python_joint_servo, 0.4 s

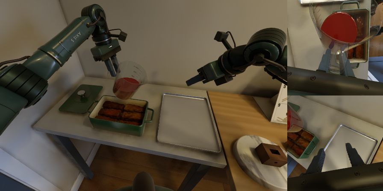R joints 71 57 -54 118 -108 76 25, 509 -192 1021, 56 32 -76, 50 -86 0, 53. L joints 86 14 -55 49 -104 108 -85, 599 121 1004, -6 -21 -98, -88 47 -5, 22. Torso joints 339. Base. Head 0 40. Camera 115 0 1277, 77 0 -64, 0 -100 0
right.servo_j([1.234, 1.002, -0.934, 2.057, -1.879, 1.328, 0.443])
right.gripper.move(0.053)
left.servo_j([1.496, 0.239, -0.959, 0.861, -1.813, 1.891, -1.480])
left.gripper.move(0.022)
torso.move(0.339)
base.move(0.000, 0.000, 0.000)
head.move(-0.001, 0.697)

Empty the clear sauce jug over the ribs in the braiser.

right.servo_j([1.268, 1.005, -0.951, 2.052, -1.858, 1.331, 0.446])
left.servo_j([1.631, 0.259, -1.219, 0.946, -1.723, 1.872, -1.491])
left.gripper.move(0.001)
torso.move(0.330)
